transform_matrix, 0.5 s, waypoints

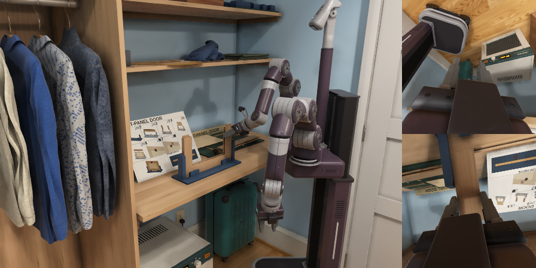R 361 -144 1049, 59 -60 -55, 71 71 -1, 49. L 249 383 816, -3 -33 -94, 99 8 -6, 40. Base. Camera 494 1471 1514, 1 -96 -28, -100 -1 -1
right matrix: -0.390 0.708 0.588 0.361 0.383 0.706 -0.596 -0.144 -0.837 -0.008 -0.546 1.049; gripper: 0.049
left matrix: -0.097 0.995 -0.025 0.249 0.941 0.083 -0.329 0.383 -0.326 -0.056 -0.944 0.816; gripper: 0.040
base: 0.000 0.000 0.000

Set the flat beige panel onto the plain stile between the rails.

right matrix: -0.394 0.709 0.585 0.354 0.396 0.705 -0.588 -0.137 -0.830 0.000 -0.558 1.055; gripper: 0.062
left matrix: -0.097 0.995 -0.025 0.249 0.940 0.083 -0.330 0.383 -0.326 -0.056 -0.944 0.816
